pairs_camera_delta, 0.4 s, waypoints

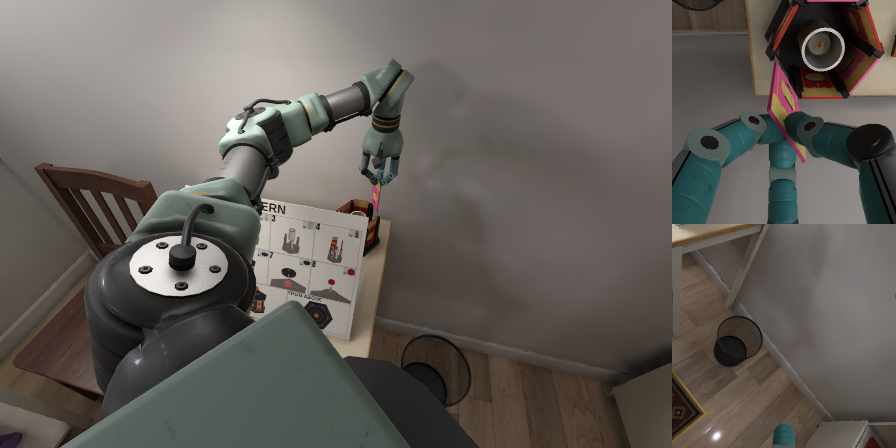R 441 252 169, -21 -25 95, 97 -20 16, 142, tips 0 -82 147, 71 41 147, -71 41 147. L 108 -113 779, 1 67 74, -96 20 -18, 0, tips 0 9 146, 5 -4 146, -5 -4 145. Base. Head 52 47. Camera 714, 0 -68 -73

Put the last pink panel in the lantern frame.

R: position x=+0 y=+0 z=+0 | L: position x=+2 y=+26 z=+30 rotation rx=-1.5 ry=-0.5 rz=-0.4 grip=+42 thumb thumb_x=+0 thumb_y=-31 thumb_z=-23 index index_x=-33 index_y=+20 index_z=-35 middle middle_x=+34 middle_y=+21 middle_z=-35 | base forward=+0 left=+0 turn_left=+0.0
